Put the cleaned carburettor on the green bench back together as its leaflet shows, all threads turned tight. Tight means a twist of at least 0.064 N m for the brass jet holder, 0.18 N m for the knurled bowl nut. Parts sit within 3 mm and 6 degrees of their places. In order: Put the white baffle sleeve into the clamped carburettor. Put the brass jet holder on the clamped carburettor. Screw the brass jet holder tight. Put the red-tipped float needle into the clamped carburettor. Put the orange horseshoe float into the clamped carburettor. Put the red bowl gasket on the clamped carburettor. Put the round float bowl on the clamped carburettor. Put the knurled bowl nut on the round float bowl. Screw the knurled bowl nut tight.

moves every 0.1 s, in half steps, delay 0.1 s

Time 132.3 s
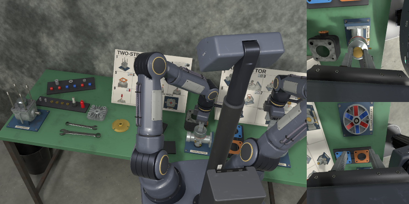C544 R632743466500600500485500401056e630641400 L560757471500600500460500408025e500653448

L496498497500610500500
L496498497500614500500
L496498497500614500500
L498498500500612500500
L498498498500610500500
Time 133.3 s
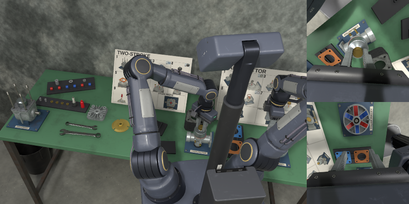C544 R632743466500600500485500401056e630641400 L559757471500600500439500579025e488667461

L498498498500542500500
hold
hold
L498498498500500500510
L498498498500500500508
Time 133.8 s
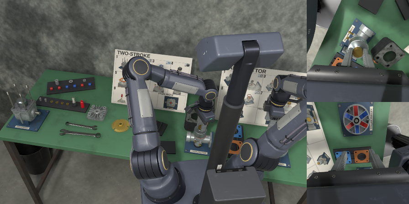C544 R632743466500600500485500401056e630641400 L559757471500600500465500594025e487670463

hold
hold
L500498498500492500500e500502502
L500498498500454500500e505492497
L498498498500412500500
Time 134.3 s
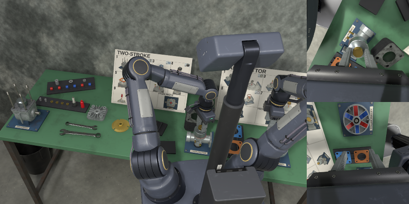C544 R632743466500600500485500401056e630641400 L559757471500600500459500591033e487670463

L498498498502392500500
L498498498502388500500
L498500498500390500500
L498500500500390500500
L498498500500390500500
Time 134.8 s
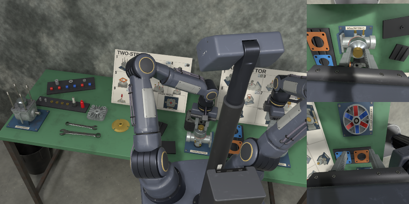C544 R632743466500600500485500401056e630641400 L559757471500600500401500515033e491663458

L498498498500390498500
L498498498502390500500
L498498498500388500500
L498498498500388500500
L496498497500390500500e518484478
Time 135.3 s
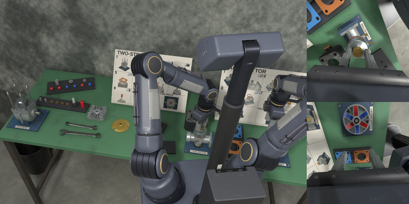C544 R632743466500600500485500401056e630641400 L559757471500600500436500423033e497656451

L498498498500390500500
L498500498500390500500
L498498498502390500500
L498498498500390500500
L498498498500390500500
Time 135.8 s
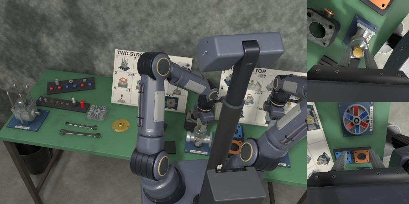C544 R632743466500600500485500401056e630641400 L559757471500600500533500406033e503651444

L498500498500388500500
L501498496500388500500
L499498496500388500500
L498498498502388500500
L498498498502390500500
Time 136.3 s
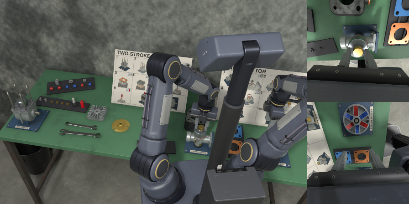C544 R632743466500600500485500401056e630641400 L559757471500600500598500481033e510647438

L500498498500388498500
L500500498500390498500
L498500498500390500500
L498498498500388500500
L498498498500388500500
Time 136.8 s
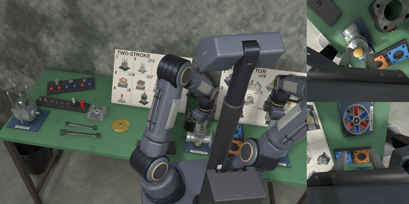C544 R632743466500600500485500401056e630641400 L559757471500600500567500575033e519645430

L498500500500388500500
L498500500500390500500
L498498498502390500500
L498498498502388500500
L498498498500396500500
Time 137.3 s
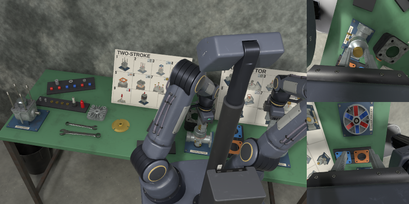C544 R632743466500600500485500401056e630641400 L559757471500600500469500595033e529645423

L498498500500436500500
hold
L498500498
L498500498500500500500
hold
L498498498500500498467
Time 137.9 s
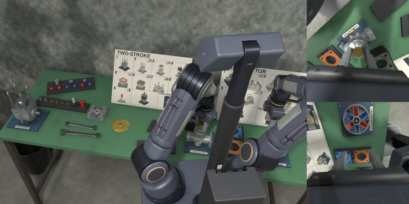C544 R632743466500600500485500401056e630641400 L559757471499600500435500576033e534646419

hold
hold
hold
hold
hold
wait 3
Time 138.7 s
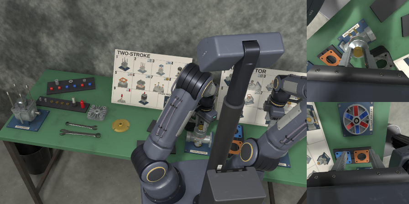C544 R632743466500600500485500401056e630641400 L560757471500600500435500576033e534646419

hold
L498500498502508500500
L498500498502546500500
L498500498500588500500
L498500498500606502500e458494534
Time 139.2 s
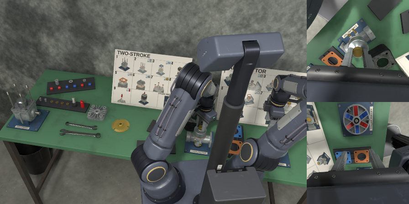C544 R632743466500600500485500401056e630641400 L559757471500600500447500585025e532645420

L498500498500610500500
L498500498500610500500
L499500496500612500500
L499500496500612500500
L499500496500610500500
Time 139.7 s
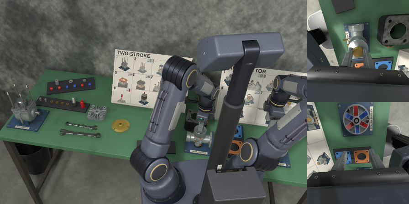C544 R632743466500600500485500401056e630641400 L559757471500600500545500590025e522645428

L497500495498610500500
L497498495498610500500
L497498495500612500500
L497498495500614500500
L497498495500610502500
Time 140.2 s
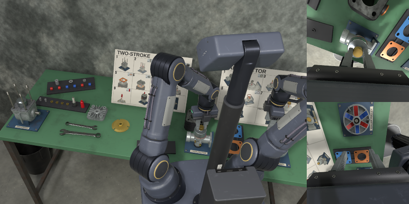C544 R632743466500600500485500401056e630641400 L559757471500600501600500508025e513646435

L496498497500612502500
L496498497498608502500
L496498497500610502500
L496498497500612500500
L496498497500610500500
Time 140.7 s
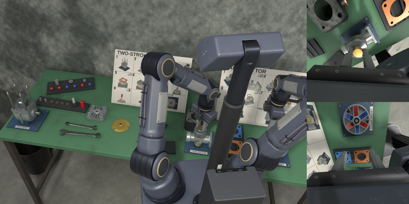C544 R632743466500600500485500401056e630641400 L559757471500600500558500418025e505649442

L496498497500612502500
L496498497500610502500
L496498497500612500500
L496498497500612500500
L496498497500612500500
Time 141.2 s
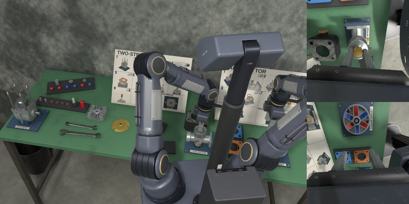C544 R632743466500600500485500401056e630641400 L559757471500600500460500408025e498654449

L498498498500610500500
L498498498500612500500
L498498498500612500500
L498498498500614500500
L499498496500612500500
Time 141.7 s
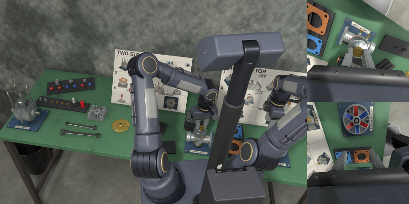C544 R632743466500600500485500401056e630641400 L559757471500600500401500488025e493660456

L499498496500612500500
L499498496500604500500e482534525
L498498498500568500500
L498498498500528500500
hold
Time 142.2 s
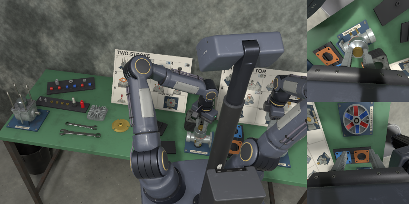C544 R632743466500600500485500401056e630641400 L559757471500600500428500569026e488668461

hold
L498500498500502500510
L498500498500502500508
hold
hold
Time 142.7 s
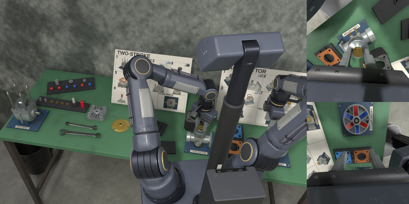C544 R632743466500600500485500401056e630641400 L559757471500600500430500571035e488668461

L498498498
hold
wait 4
L498478498500496500500
L492456499500488500500
L469448501500470500500
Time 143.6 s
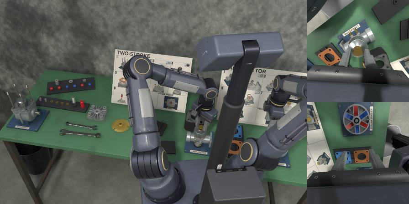C544 R632743466500600500485500401056e630641400 L559754471500600500428500570033e488667461

L445454501500450500500
L423466502500434500500
L408476504500424500500
L404484505500420500500
L402488507500420500500
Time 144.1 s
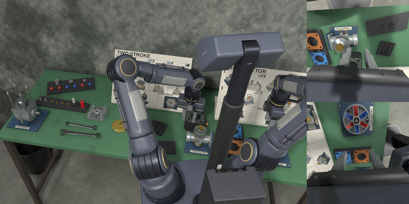C544 R632743466500600500485500401056e630641400 L541745472500600500402500522033e476657447

L408490506500428500500
L410492504500438502500
L429492503500460502500
L449494502500480500500
L471498502502492500500
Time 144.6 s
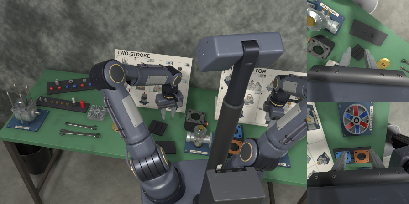C544 R631743466500600500485500401056e630641400 L519742474500600500405500469033e466650429

hold
L500498498
hold
L500498498500500500500
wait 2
L502500498
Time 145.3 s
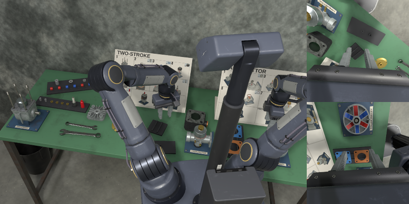C544 R632743466500600500485500401056e630641400 L517742474500600500406500466033e465649427

hold
L500498498
hold
hold
hold
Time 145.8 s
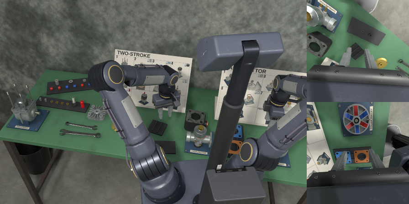C544 R632743466500600500485500401056e630641400 L517742474500600500406500466033e465649427

hold
hold
hold
hold
hold
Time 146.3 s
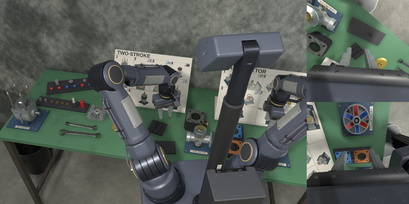C544 R632743466500600500485500401056e630641400 L517742475500600500406500466033e465649427

done
